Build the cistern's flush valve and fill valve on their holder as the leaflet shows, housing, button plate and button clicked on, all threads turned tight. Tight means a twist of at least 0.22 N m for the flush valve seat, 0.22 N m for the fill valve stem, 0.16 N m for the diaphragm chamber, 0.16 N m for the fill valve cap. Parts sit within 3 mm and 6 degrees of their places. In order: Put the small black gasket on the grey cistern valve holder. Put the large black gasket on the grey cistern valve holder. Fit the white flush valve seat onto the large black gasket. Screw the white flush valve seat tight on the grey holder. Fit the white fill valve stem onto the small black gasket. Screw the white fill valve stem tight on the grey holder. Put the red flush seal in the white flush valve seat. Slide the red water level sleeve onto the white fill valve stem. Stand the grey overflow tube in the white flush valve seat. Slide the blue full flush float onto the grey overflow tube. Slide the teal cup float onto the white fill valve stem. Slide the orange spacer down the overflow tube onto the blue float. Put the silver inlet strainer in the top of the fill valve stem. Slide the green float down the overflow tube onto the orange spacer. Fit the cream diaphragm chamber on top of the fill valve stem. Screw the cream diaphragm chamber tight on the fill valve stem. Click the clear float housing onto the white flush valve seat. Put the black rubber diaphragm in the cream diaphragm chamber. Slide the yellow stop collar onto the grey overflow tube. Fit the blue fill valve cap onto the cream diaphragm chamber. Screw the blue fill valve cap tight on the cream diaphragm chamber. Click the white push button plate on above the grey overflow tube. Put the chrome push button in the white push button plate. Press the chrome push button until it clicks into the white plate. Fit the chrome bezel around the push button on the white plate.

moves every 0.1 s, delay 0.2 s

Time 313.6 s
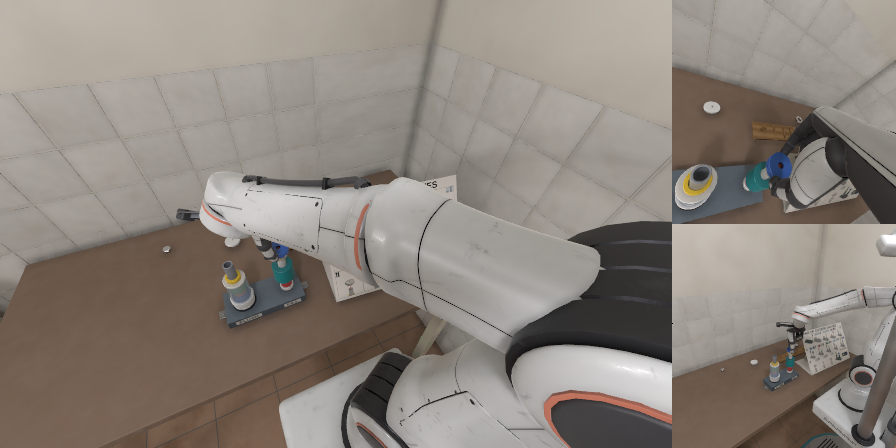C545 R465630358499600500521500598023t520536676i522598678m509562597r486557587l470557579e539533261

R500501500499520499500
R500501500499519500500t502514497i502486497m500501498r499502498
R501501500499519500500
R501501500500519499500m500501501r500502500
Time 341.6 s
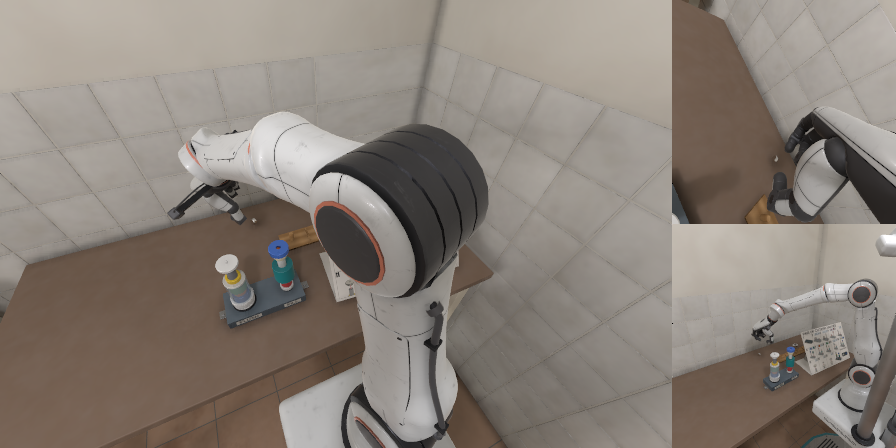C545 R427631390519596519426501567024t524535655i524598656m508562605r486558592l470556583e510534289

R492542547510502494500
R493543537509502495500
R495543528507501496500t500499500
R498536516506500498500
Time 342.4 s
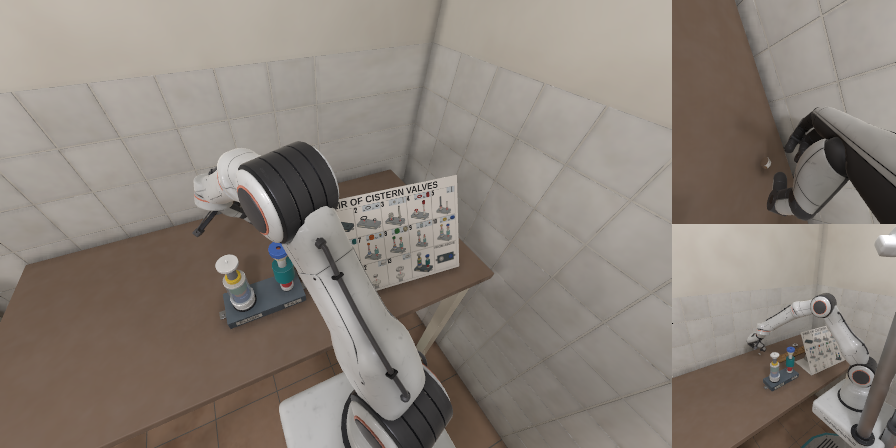C545 R422664422535587534430501571023t524535655i524598656m509562606r486557594l470555585e487552314

hold
Ri500500501
Rt500497506i498506509
Rt500482518i497523519
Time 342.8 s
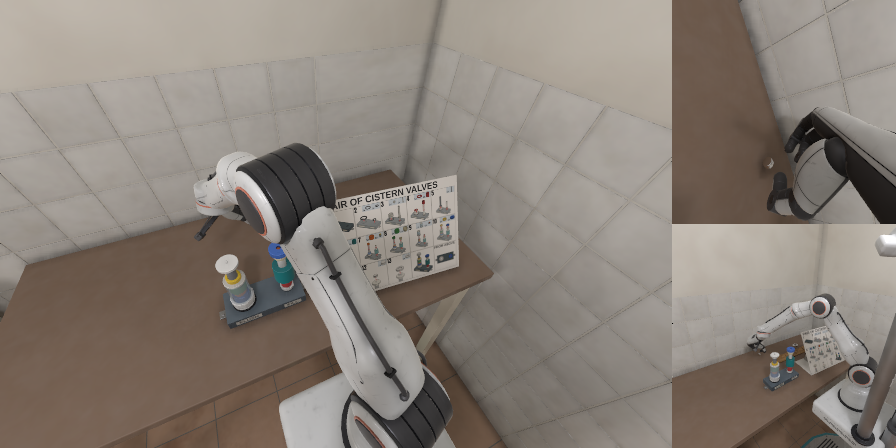C545 R422665422535587535430500571023t524535655i524598656m509562606r486557594l470555585e486553315

Rt501463521i498539519
Rt501459512i500538508
Rt497470501i501520500
Rt497486498i501509498
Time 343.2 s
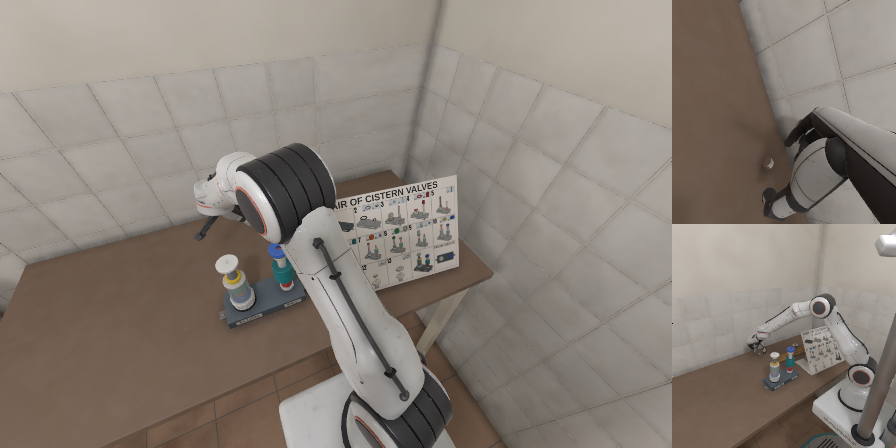C545 R422665422535587535430500571070t524506677i520634679m509562606r486557594l470555585e486553315

Rt498494499
hold
hold
R501499500t500510502i500495502
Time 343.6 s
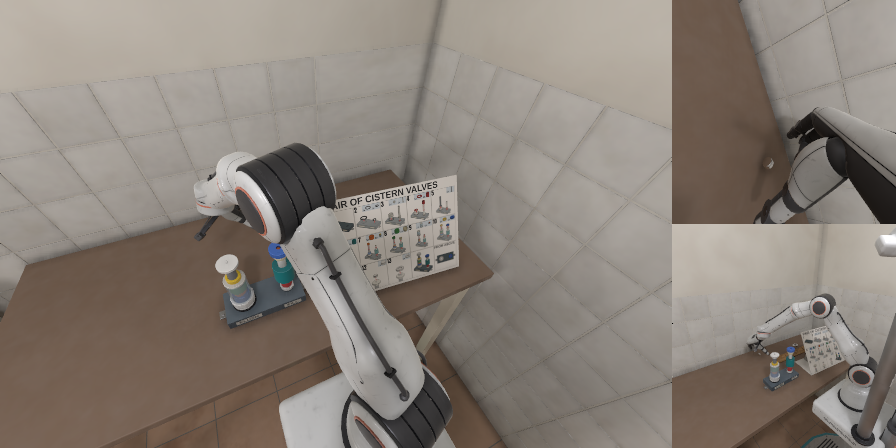C545 R422665422535587535430500571100t522484675i521648676m509562606r486557594l470555585e486553315

Rt500514502i500489502
R501500501501500499500t500514501i500488501
Ri500492499
R500500500502500499500i500495498
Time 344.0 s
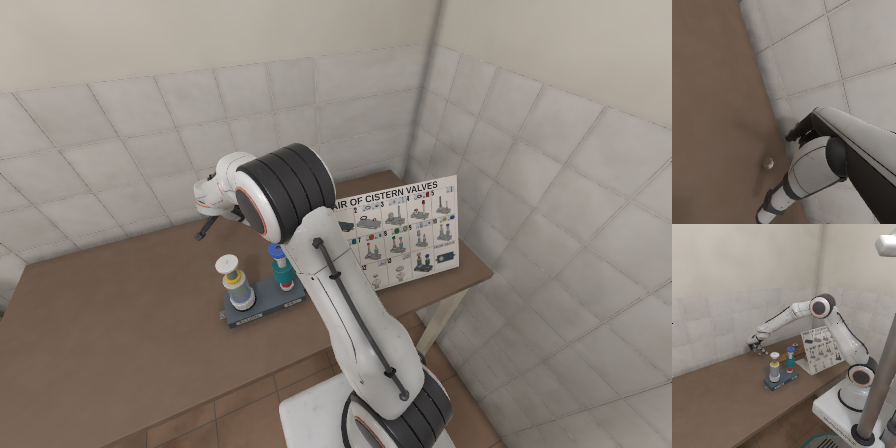C545 R422665422535587535430500571084t522494677i522637680m509562606r486557594l470555585e486553315

R501501501502500498500i500492500
R501502501502500497500t500502498i500488500
R501502502503500497500t500508500i500488500
R500501502503500498500t500512500i500490500
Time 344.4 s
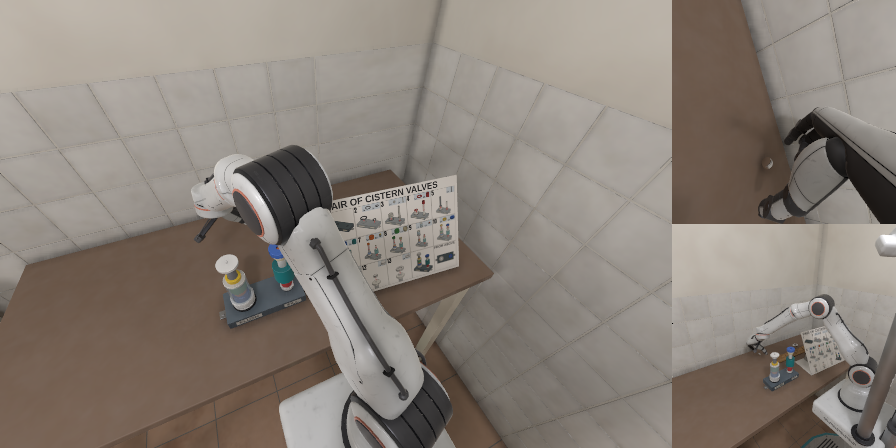C545 R422666423538585537430500571072t522501677i522627678m509562606r486557594l470555585e485553315

R500501502503499498500t500511500i500488500
R501502502503500497500t500510500i500488500
R501503502504500496500t500510500i500488500
R500503502504500497500t500510500i500488500
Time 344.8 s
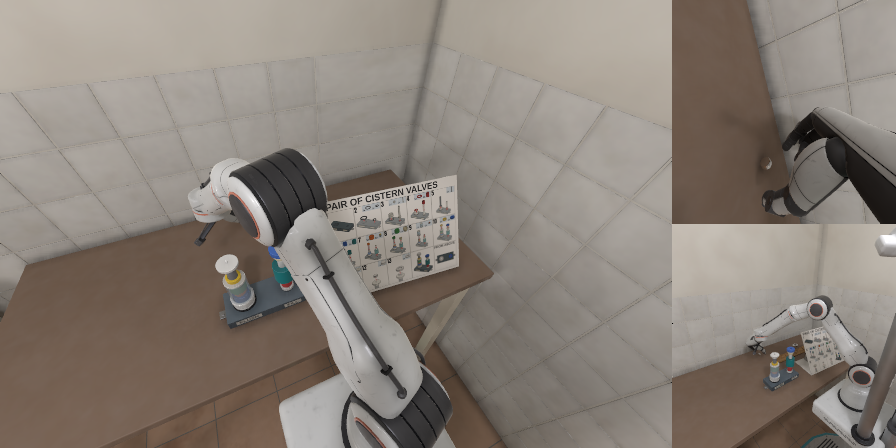C545 R422667424541582541430499571051t522514677i522611678m509562606r486557594l470555585e483555316

R500502502504500497500t500510500i500494500
R501502502504500496500t499510500i499494500
R501502503503499496500t499511500
R501502503503499497500t500501499i500495499m500500499
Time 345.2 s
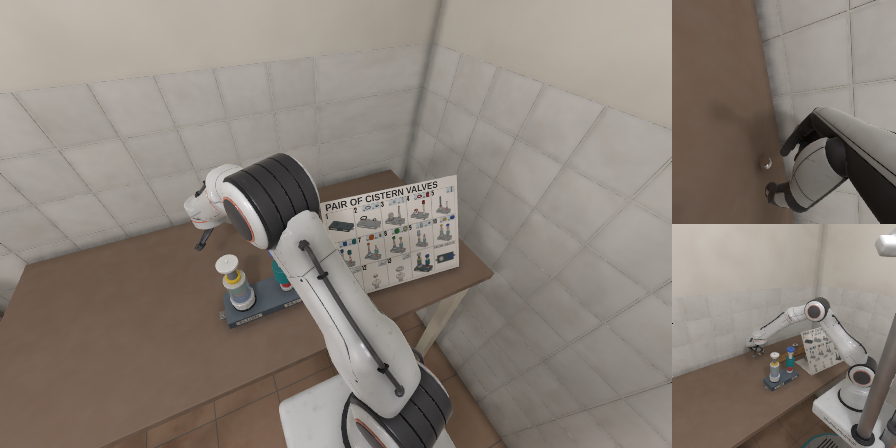C545 R422668425545577545430499571033t522526677i522599678m509562606r486557594l470555585e481557316

R501502502504500497500t501505499i501493498m500500497r500501497l500501498
R500503502504500497500t500504500i500500499m499500500r499500500l500500501
R500503502503500497500t500504500i500499500r499500500l501500500
R501502502503500497500t500505499i500496500m500500498r500500498l500500498
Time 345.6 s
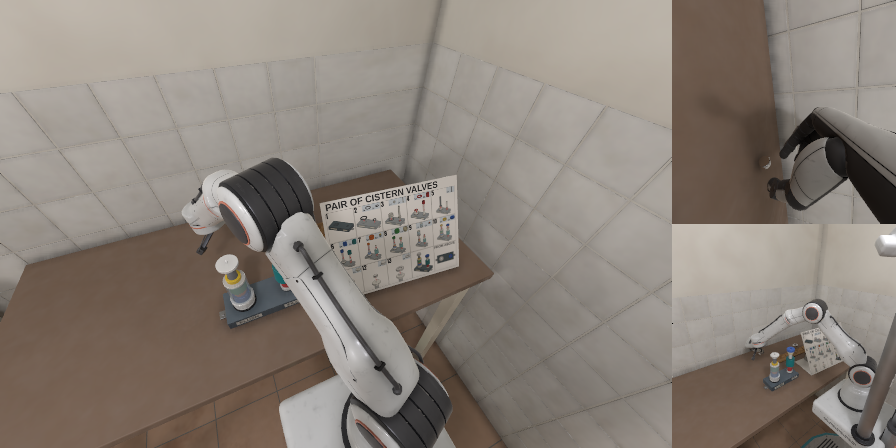C545 R422669427549572549430499571022t522534676i522592677m509562604r486558592l470556583e479559317

R501501501503500497500t501507498i501492498m501500495r501500496l501500496
R501501501503500498500t499499501i499504501m500500501r500500501l500500501
R501501502502500498500t499497501r500500503
R501501502502500498500
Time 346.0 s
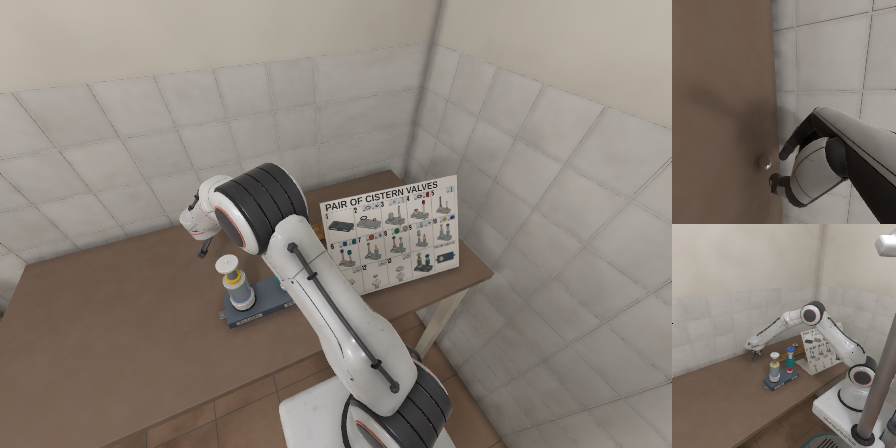C545 R422670428552568552430499571013t522541675i523588676m509561601r486557590l470556581e476562318

hold
R501500500501500499500
hold
hold
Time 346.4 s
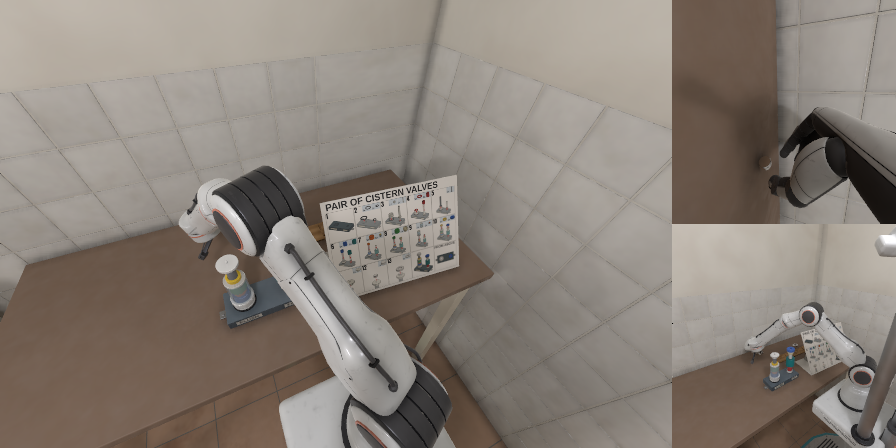C545 R422671429553565553430499571020t521537676i521596678m509561605r486557593l470556584e475563318

hold
hold
R502506499501500500500
R502513499
R502515499i501500500
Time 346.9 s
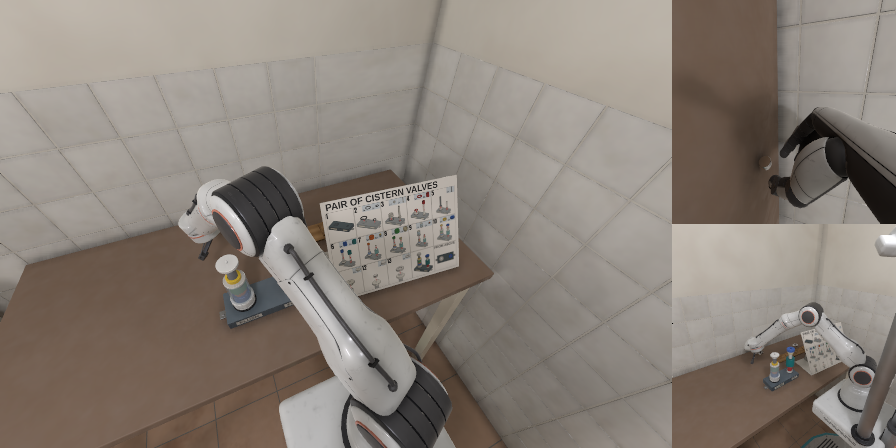C545 R422671429554565554430499571020t521537676i521596678m509561605r486557593l470556584e475563318

R501511499
R501508499
R501505500i499500500
R501502500
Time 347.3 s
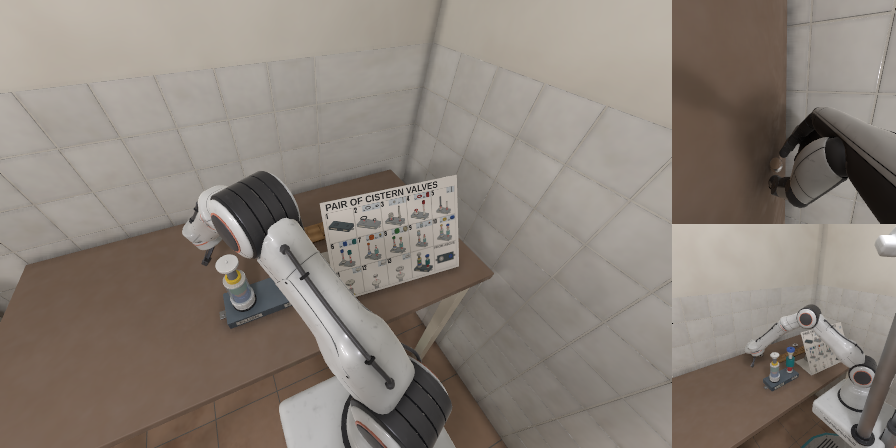C545 R422677429554564554430499571020t521537676i523596678m509561605r486557593l470556584e473566320

hold
hold
R502499499t500502500i499496499
Rt500504501i500494500
Rt500504500
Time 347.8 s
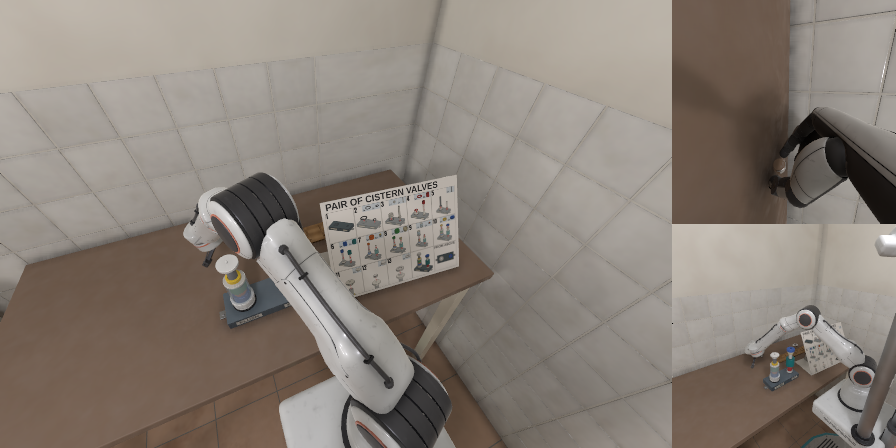C545 R422678429554564554430499571020t521537676i522596678m509561605r486557593l470556584e473567320

Rt500505500i500495500
Rt500505500i501494500
Ri501494500
Rt500504500i501494500
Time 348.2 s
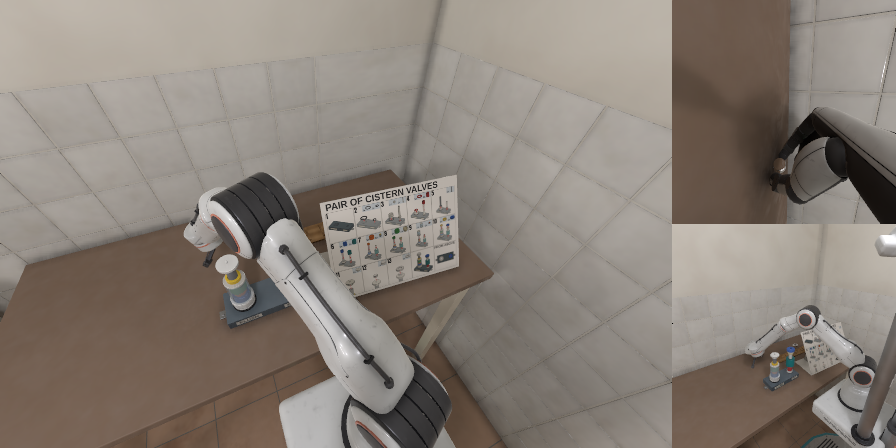C545 R422678429554564554430499571012t521542677i522589678m509561605r486557593l470556584e473567320

Rt500501499i500498499
Rt500506498i500494498m500500499r500500499l501500499
Rt501511497i501490496m500500496r500500496l501500496
Rt501513497i501488496m500500495
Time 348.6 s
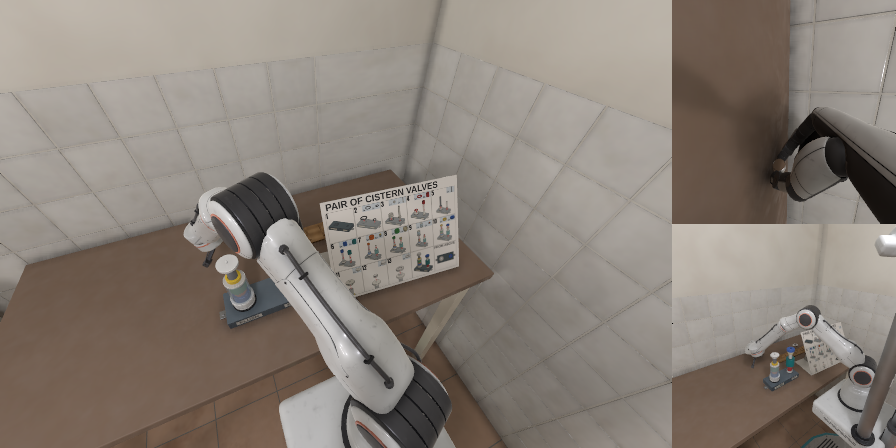C545 R422678429554564554430499571008t521544677i523585678m509562605r486557593l470556584e473567320

Rm500500495r500500496l501501496
Rm500500495r500500496l501501496
Rm500500496r500501496
Rm500500496r500501496l500501497
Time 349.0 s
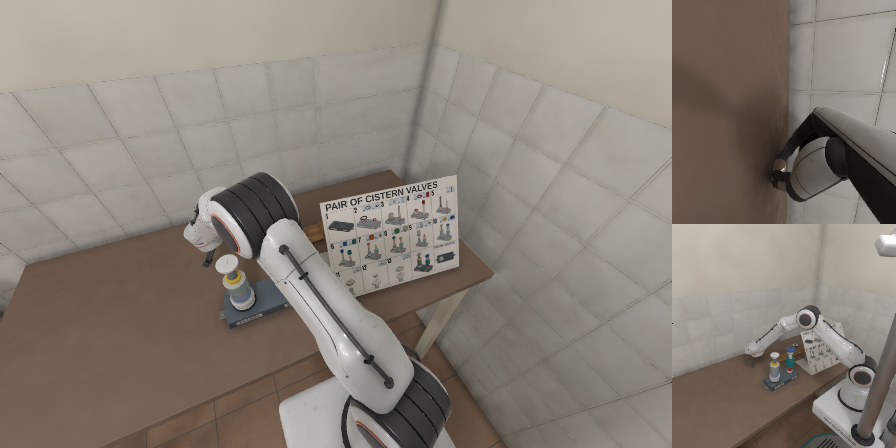C545 R422678429554564554430499571006t521546676i522584678m509562600r486557588l470556580e473567320

R501496500m500500496r500501496l500501497
R501483500
R501468499499499502500i502489497m500500496r499501497l500501497
R501453497495499505500
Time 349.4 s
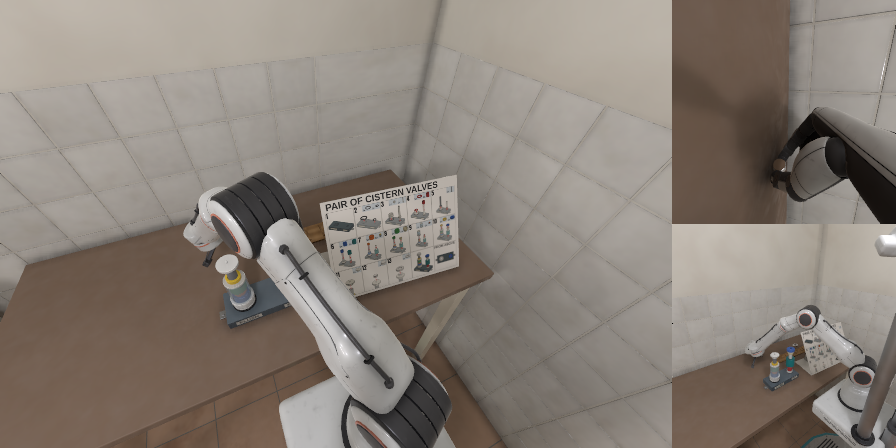C545 R422677429554564554430499571006t521546676i522584678m509562594r486558583l470558575e473567320

R502446496491498508500m500501496r499502498l500501498
R503452495488497511500
R503465493486497512500
R502477493487497512500r500502499
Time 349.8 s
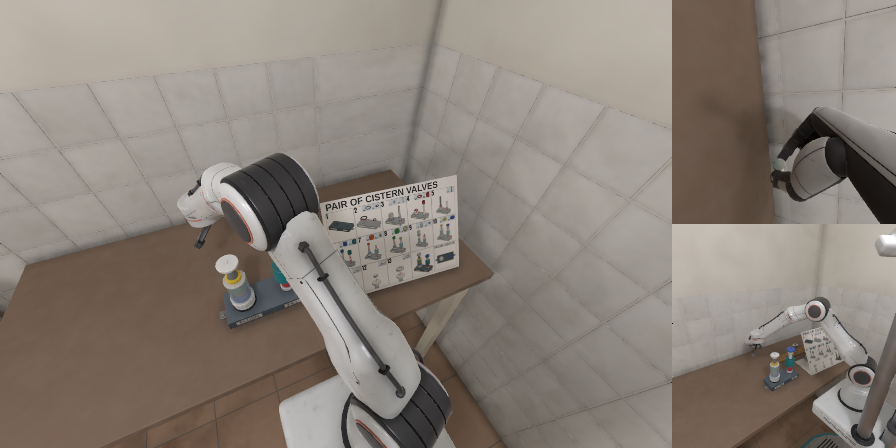C545 R422658427547573550428499569006t522546676i523585678m509563590r486559580l469559573e481556315

R501484494488497511500
R502490494489498510500
R502492495490498509500
R502496494490498509500
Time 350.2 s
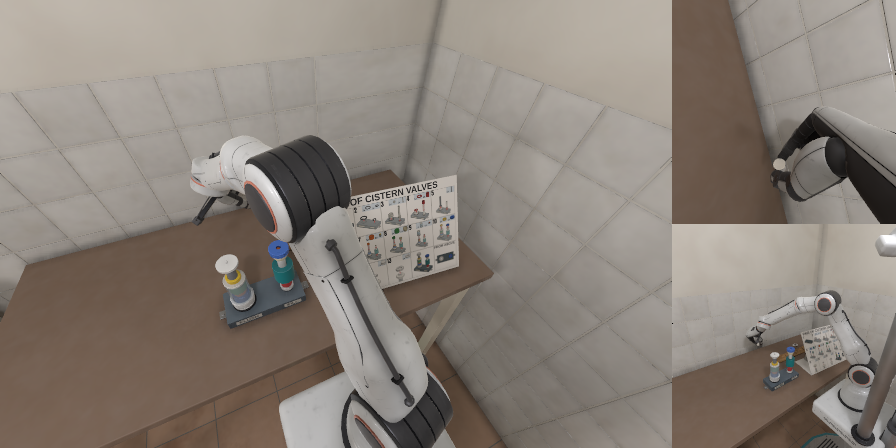C545 R422650424532587537424500565006t522546676i523585678m509563589r486561580l469559572e490548312

R502496495490498509500
R502499495489498509500
R502500495489498509500
R503503493487497509500
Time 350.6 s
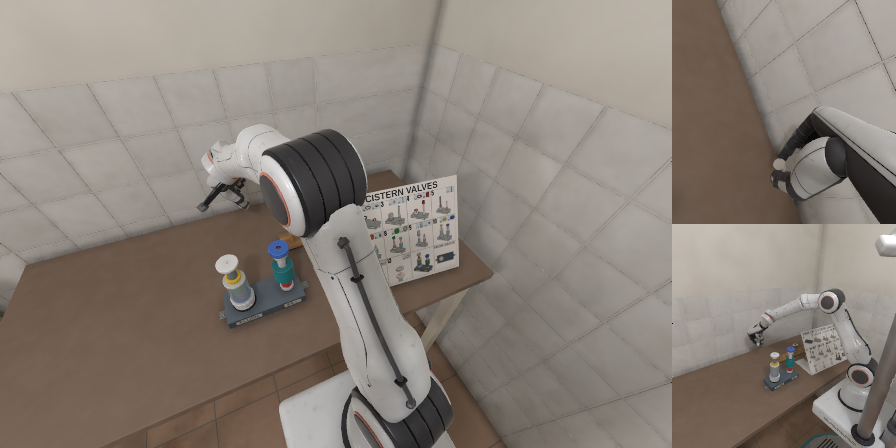C545 R421649421520595525422499563006t522546676i523585678m509563589r486561580l469559572e495547312

R503505492485497511500
R502510491482496513500
R502514489479495515500
R502522487474494518500
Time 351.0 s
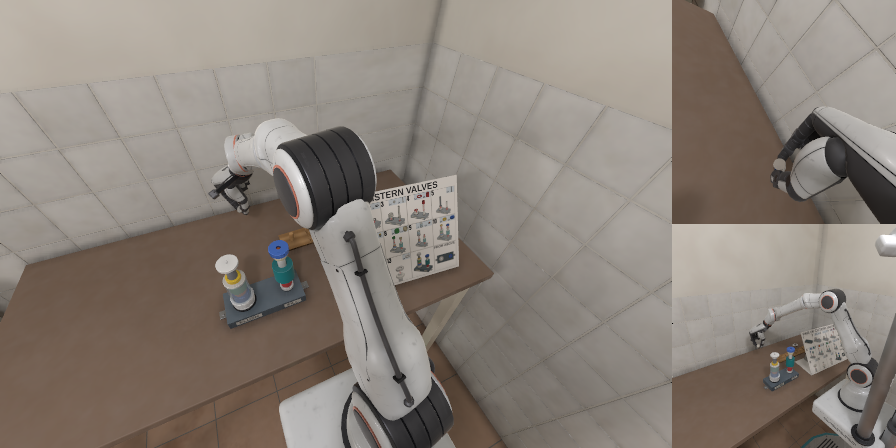C545 R421651417506600507420500559006t522546676i523585678m509563589r486561580l469559572e498547315

R501529486469494521500
R501536487468494520500
R501538488470494518500
R501535491478496514500
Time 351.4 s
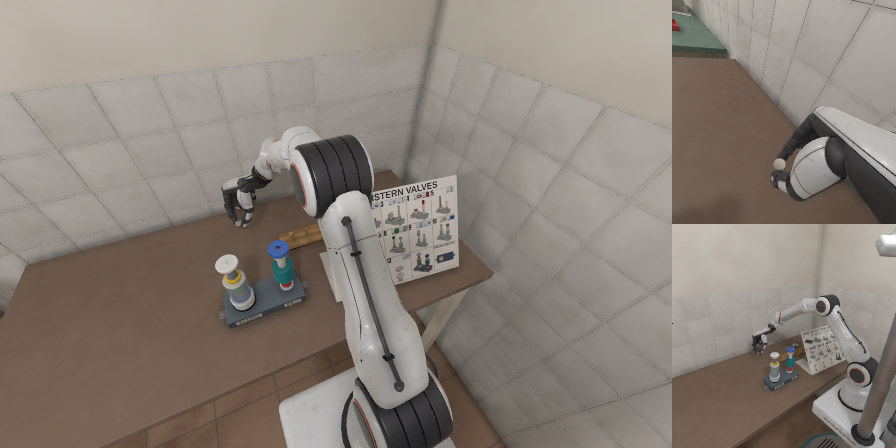C545 R419661409482593468414501551006t522546676i523585678m509563589r486561580l469559572e500556329

R501529495486498509500
R501517497
hold
R501500499
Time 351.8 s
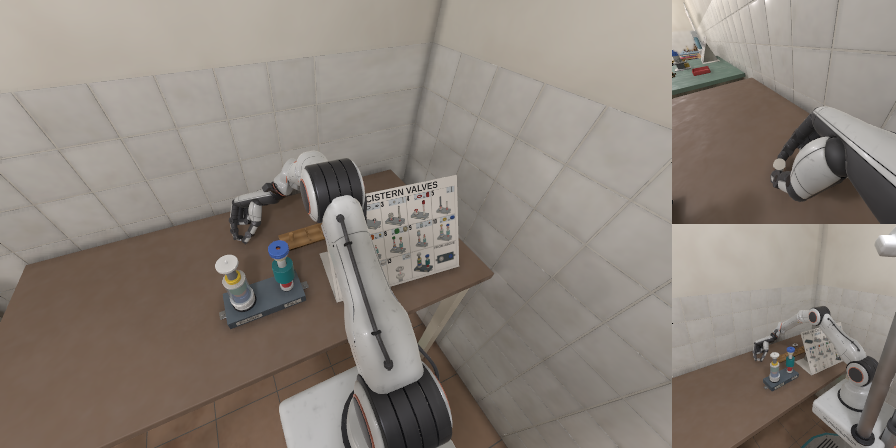C545 R419674405471577443411500546006t521546676i523585678m509563589r486561580l469559572e499575344

hold
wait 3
R500500499
hold
R500499499
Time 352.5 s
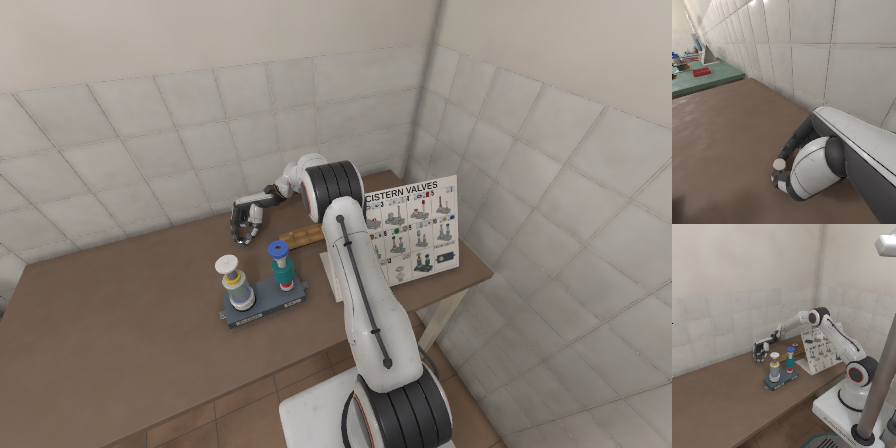C545 R419675405471577443411500546006t521546676i523585678m509563589r486561580l469559572e499577345

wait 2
R501500499
R501502500
R501504500
R500505499
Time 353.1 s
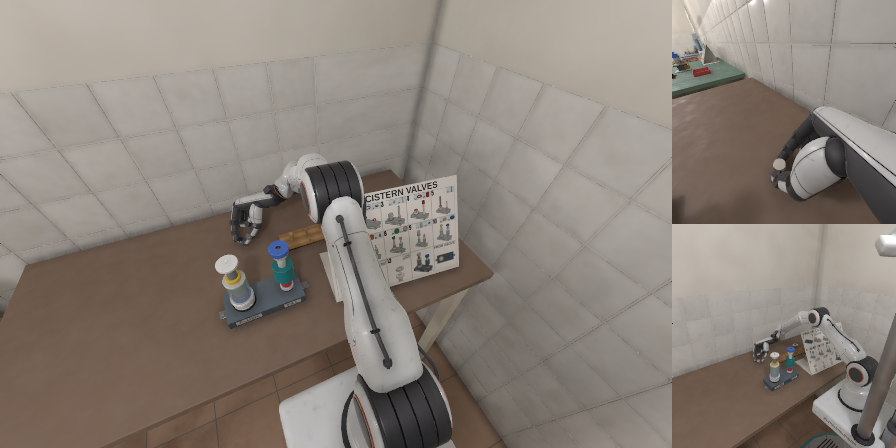C545 R419675404471577443411500546006t521546676i523585678m509563589r486561580l469559572e499577345

R500505499
R501504499
R501504499
R501499499
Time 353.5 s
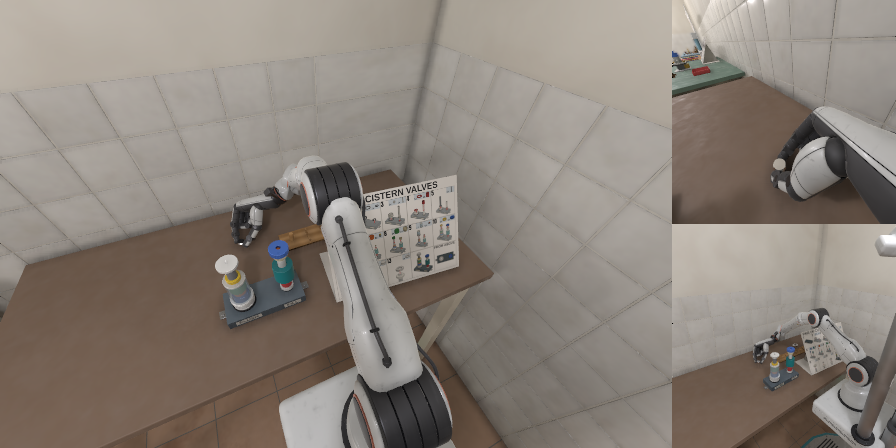C545 R419677404471577443411500546006t521546676i523585678m509563589r486561580l469559572e499579346

hold
hold
hold
hold
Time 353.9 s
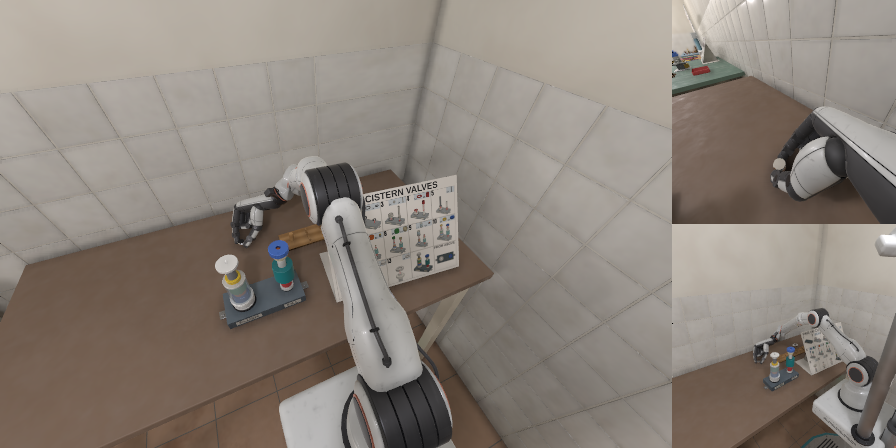C545 R419678405471577443411500546006t522547676i523585678m509563589r486561580l469559572e499579346

hold
R500499499500499500500t500507498i501491497
Rt500502499i500497499
Rt500499500i500501500
Rt500499500i500502500
Rt500499500i500502500
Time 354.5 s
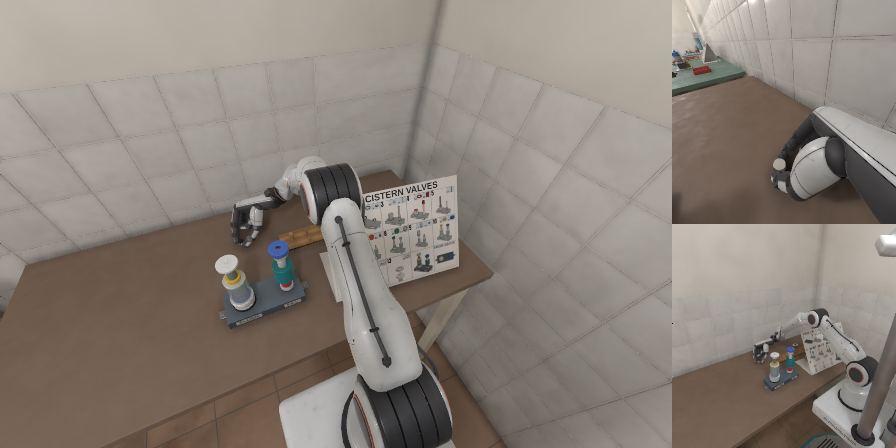C545 R418678404471577443411500545007t522546676i522585678m509563589r486561580l469559572e499579346

Rt500498500i500502500
Rt500493500i499507500m500500503r500499502l500499502
Rt500489500i499509500m500499507r500497505l500498505
Rm500499505r500495506l500498504
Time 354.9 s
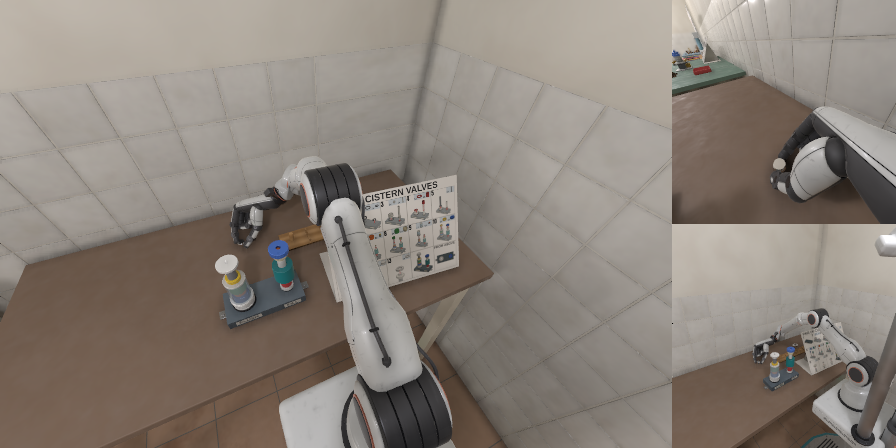C545 R419678404471577443411500545010t522544676i522588678m509563589r486561580l469559572e499579346

Rt500497500m500499509r500498508l501498507
R501498500t500502500m500501506l501500505
R501490499500502500500m500501506r500501505l501500504
R502478499500506501500m500500503r500500503l501500502
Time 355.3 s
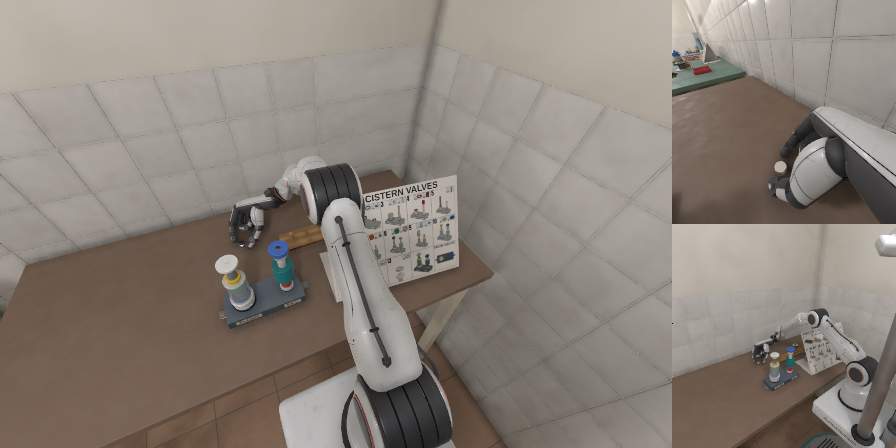C545 R419678404471577443411500545024t522534676i522596678m509562597r486557587l469556578e499579346

R502472498500516501500m499500503r500500503l500500502
R503475498500525500500m499500503l500500502
R504481496500525499500l500499502
R504487496500519499500m500500502l501499501
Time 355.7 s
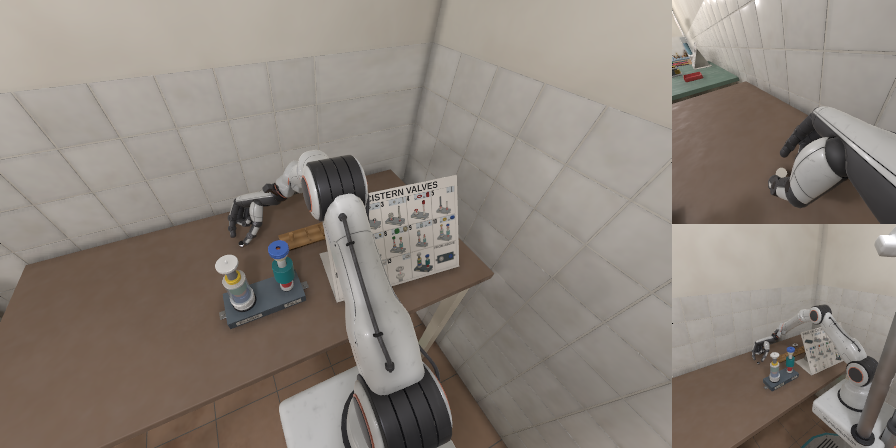C545 R418670404464576446417500555022t522537676i522597678m509562603r486557593l469556583e501570341

R502493498500511500500
hold
hold
hold
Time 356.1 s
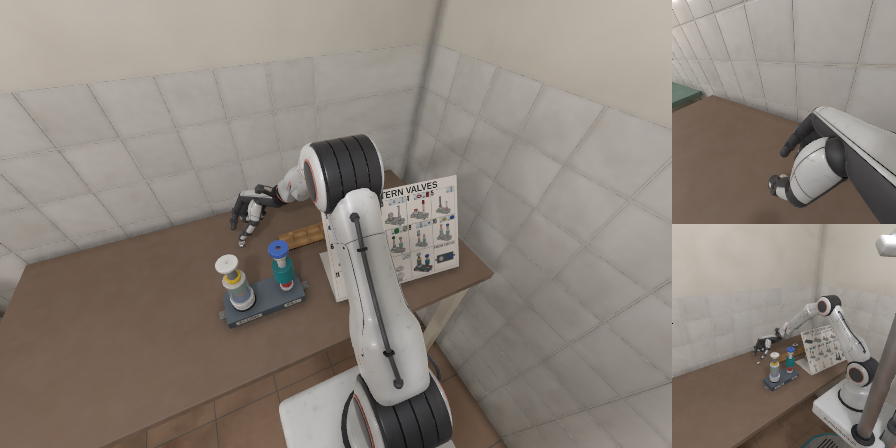C545 R419664405450576458436500577022t522537676i522597678m509562605r486557594l470555584e504557331

hold
Rt499496501i499504501
Rt499482503i498520503
Rt499466502i499532501
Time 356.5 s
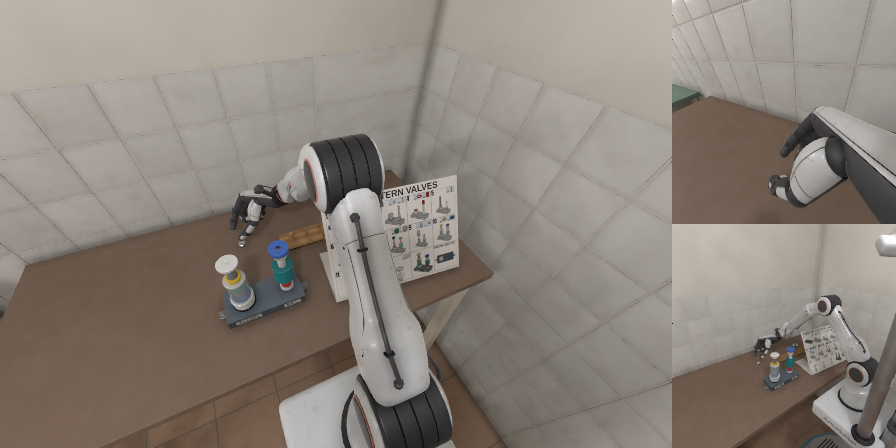C545 R419665405450576458436500577022t522536676i522598678m509562605r486557594l470555584e504557331

Rt501461499i501541496
Rt501467496i501529495
Ri501516496
Ri500505499
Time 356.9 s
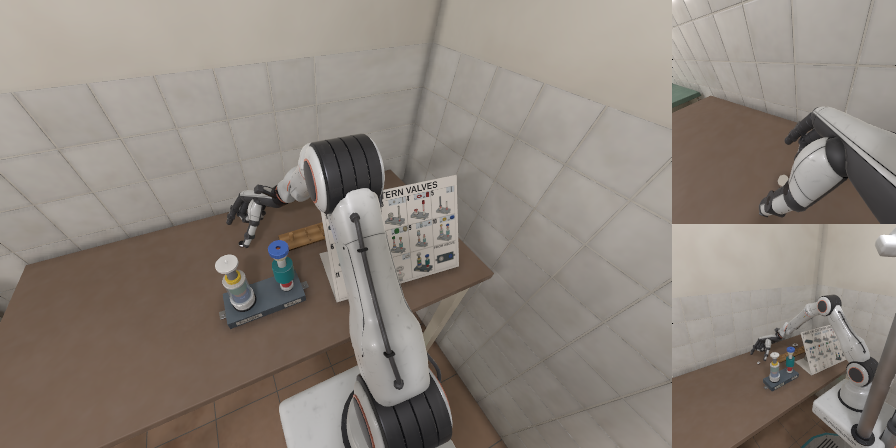C545 R419665405450576458436500577082t521497678i521639678m509562606r486557594l470555584e504557331

hold
hold
R501496499
R501494499
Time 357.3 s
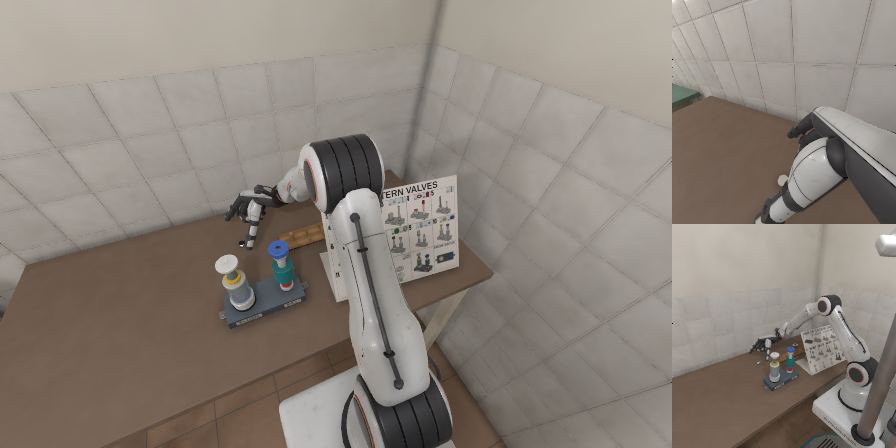C545 R419665405450576458436500577100t522485675i521649676m509562606r486557594l470555584e504557331

R501492499
R500492499501500499500
R500491499502499498500
R500492499502498498500t500502501i500497501
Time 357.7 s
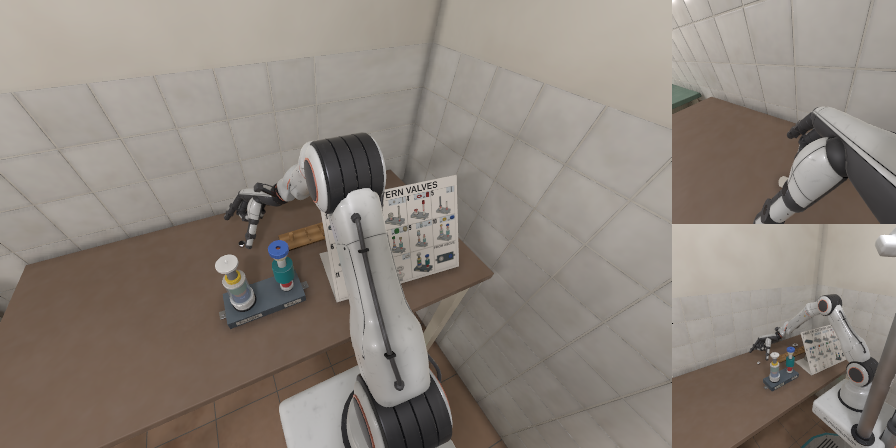C545 R419662404450576459436500577100t522485675i521649676m509562606r486557594l470555584e504556330

R500494500503497496500t500508501i500492502
R499496499505496495500t500512501i500489501
R498498498506495494500t500513501i500490501
R499499498506495494500i500489500
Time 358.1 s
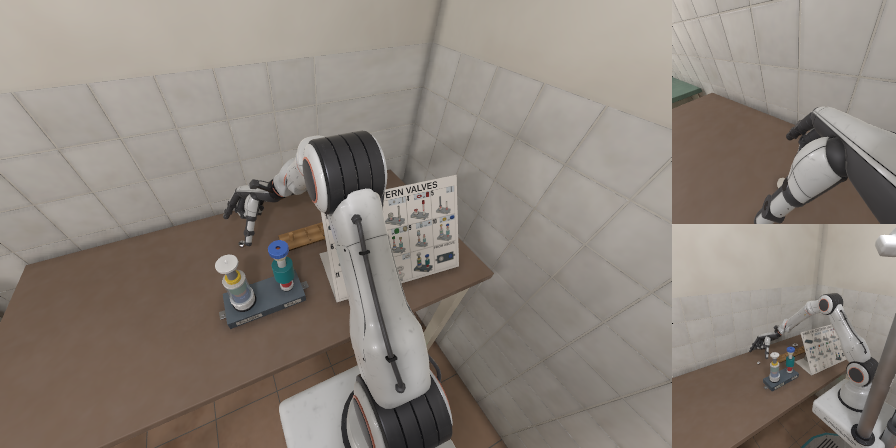C545 R419660404455580460434500575092t522489676i521642678m509562606r486557594l470555584e504555328

R499500499505495494500i500488500
R499500499506495495500i500489500
R499502498506495495500t500502498i500489500
R499502498506495495500t500508499i500488499
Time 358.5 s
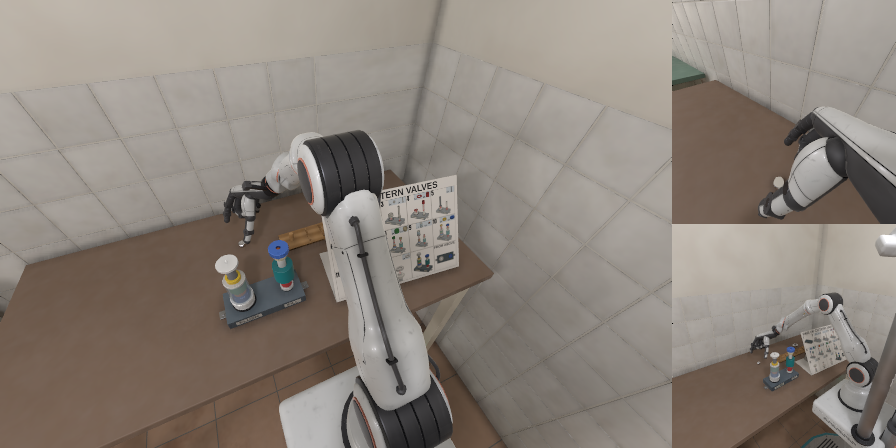C545 R418661404466587464428500570072t522501678i521626678m509562606r486557594l470555584e503554327

R499502498506495494500t500510499i500489494
R499502498506495494500t499511500i500488485
R499503498506495495500t500512500i502488481
R499504498507495495500t500511495i502490486
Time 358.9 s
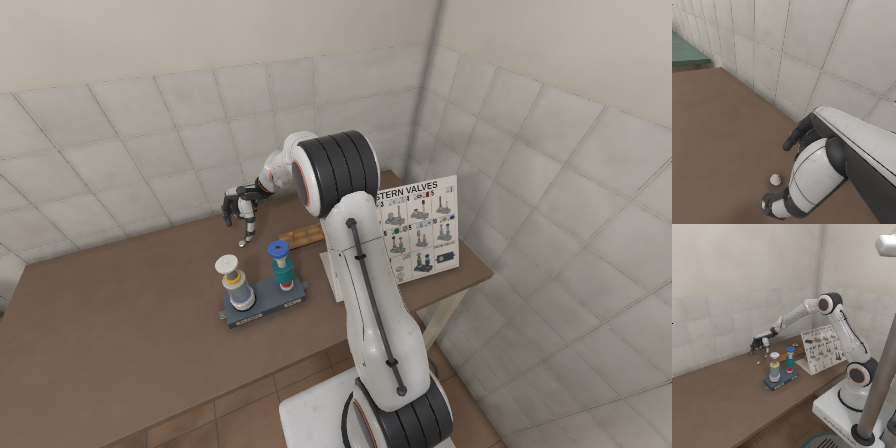C545 R418662404475592470423500564055t522510676i522610674m509562606r486557594l470555584e501553325

R500504498507496495500t500511488i502491494
R500504498507496496500t500509484i500498499
R499504498507495496500t500506488i500497500
R499505497507495495500t501508490i500498500
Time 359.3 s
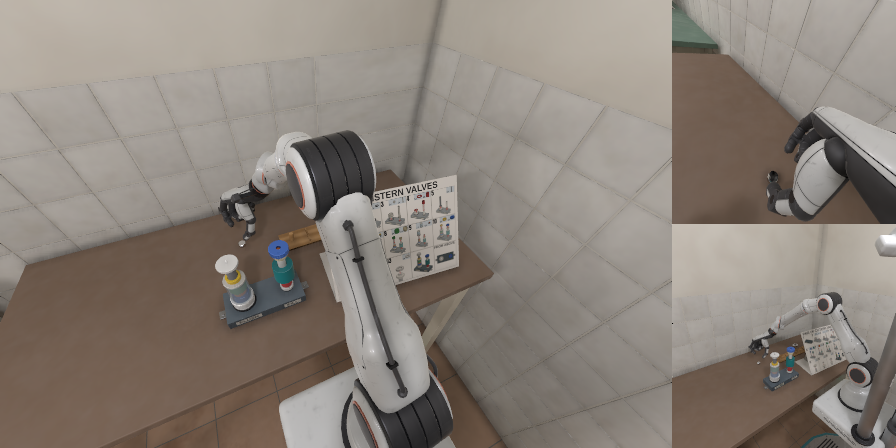C545 R418665404484596478419500559032t522526668i524596657m509562606r486557594l470555584e499552324

R500506497507495495500t501507497i500499500
R500507497507495496500t500501501i500497499m500500499r500500499l500500499
R499508498506496497500t500498498i500499499m500499500r500499500l500500501
R500508498506496497500t501501497i500499500l500500501
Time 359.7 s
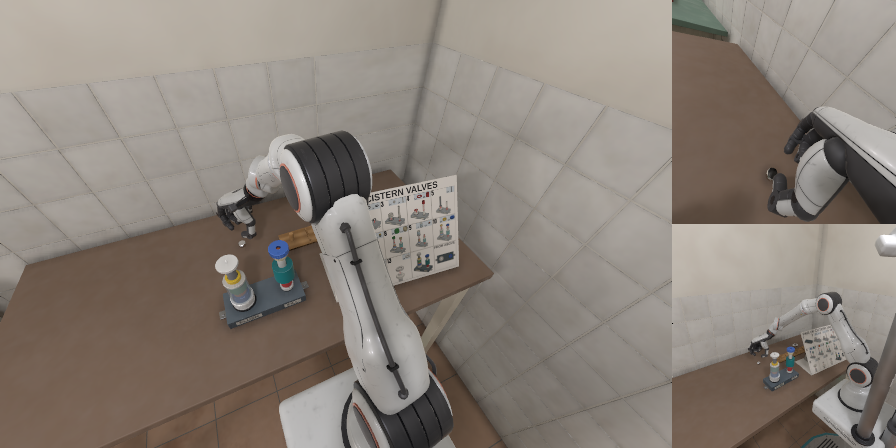C545 R418668404492599487415500553023t523535657i524595657m509562605r486557594l470555584e498552322

R500508498506496497500m500500501r500500501
R500507498505497498500t501505499
R500507498503498498500i500498499m500501500r500500499l501500499
R501507499502499498500t501505499i501495498m500500496r500501496l501501497
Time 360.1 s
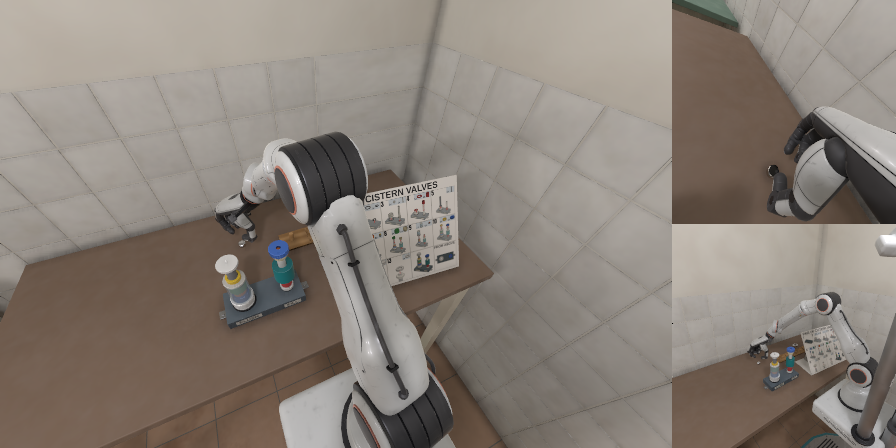C545 R418672404497600496412499547021t523535655i524594657m509561605r486557594l470555585e496552321

R501506499502499499500t500499500i500499500m500501500r499500500l501500500
R501505499t500502500i500498500m500500499r499500500l500500499
R501505499t500500501i500502501m500500502r500500502l500499501
R501504500i500502500l500500501
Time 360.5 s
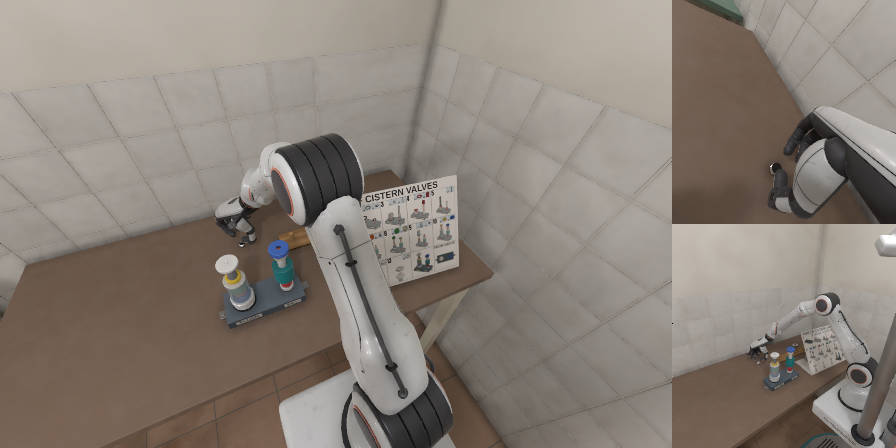C545 R418675403499600499411500546017t524538654i524592656m509562604r486557593l470556584e495553322

R501504500
R501503499
R501501499
hold
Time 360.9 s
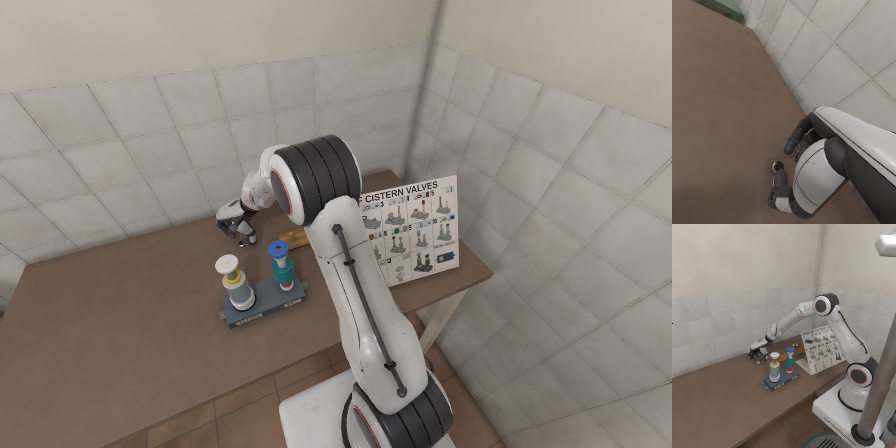C545 R418677404499600499411500546017t524539655i524594656m509562605r486557594l470556585e495553322

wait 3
R503501500
R504503500
R504504500
R502504500
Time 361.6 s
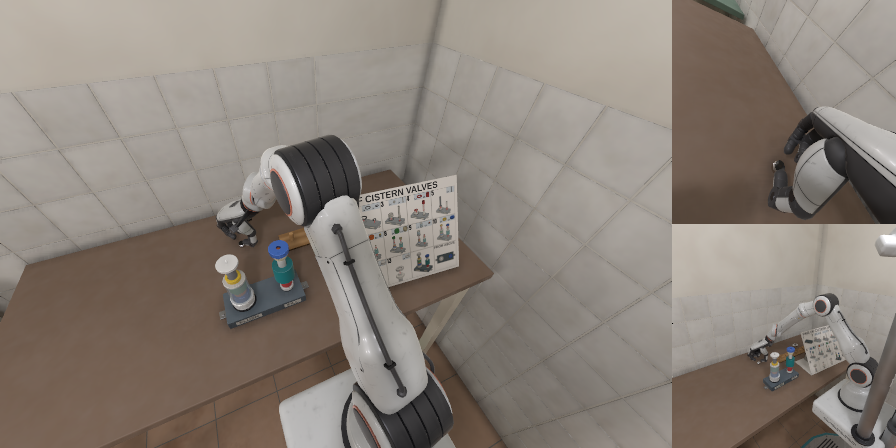C545 R418678404499600499411500546017t524539655i524594656m509562605r486557594l470556585e495554323

R501504500
R501504500
R501504499
R501505499
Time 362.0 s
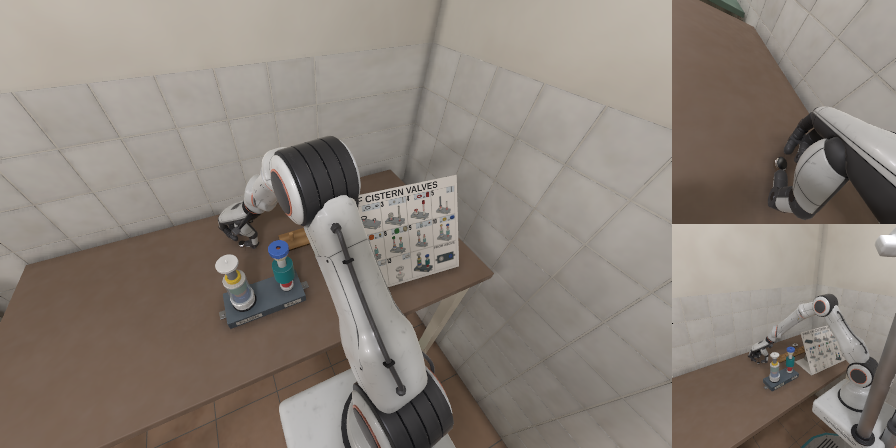C545 R419681404499600499411500546017t524539655i524594656m509562605r486557594l470556585e494555324

R501505499
R501505499
R501505499
R501503500
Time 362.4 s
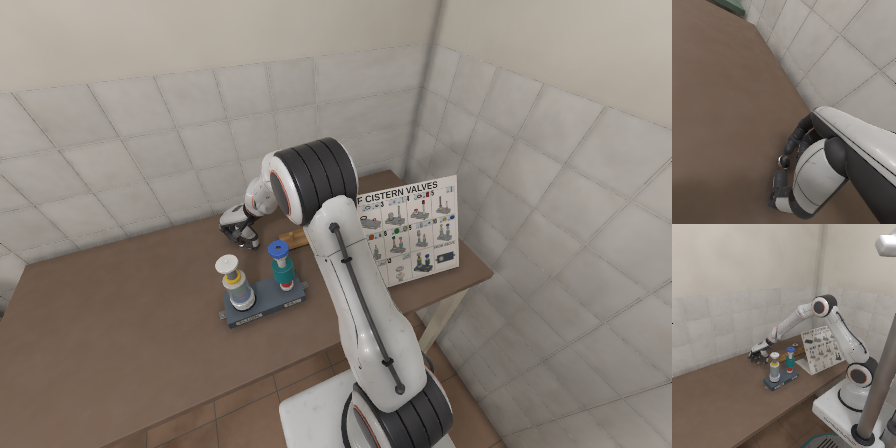C545 R419683404499600499411500546017t524539655i524594656m509562605r486557594l470556585e494556325

R501498499
Ri499500501
R501499499
hold
